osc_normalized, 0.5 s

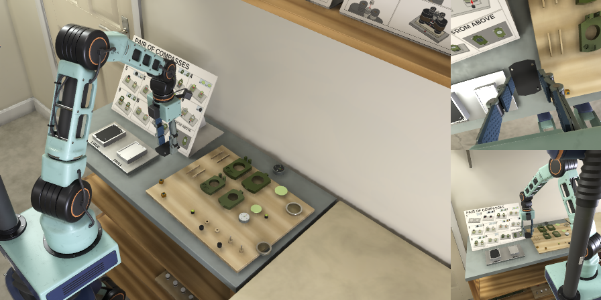R 461 150 109, 0 -1 -100, 1 -100 1, 51. Base. Camera -271 -859 1147, 53 54 -65, 72 -69 2

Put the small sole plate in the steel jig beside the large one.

[-0.319, 0.638, -0.019, 0.009, 0.004, 0.021, 0.37, 0.000, 0.000, 0.000]
